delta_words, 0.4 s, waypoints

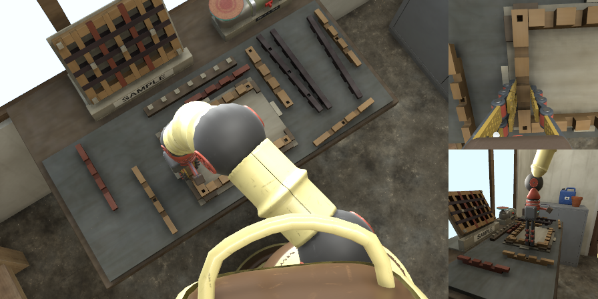R -114 1426 357, 1 100 0, 84 -1 54, 23. Camera 1479, -1 96 28, 100 1 0

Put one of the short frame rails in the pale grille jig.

R down 1 tipaway 0 open 15
